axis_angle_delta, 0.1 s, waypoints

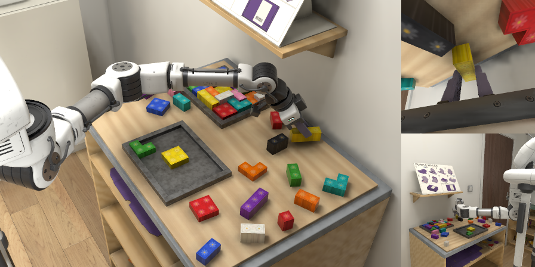R 966 -66 60, 52 -28 -80, 47 88 0, 26. Base. Camera 148 -792 953, 41 64 -65, 84 -54 0

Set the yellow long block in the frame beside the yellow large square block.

position: -1.9 6.9 3.3; rotation: 0.02 -0.02 -1.00 5.5; gripper: 1.5
base: 0.0 0.0 0.0
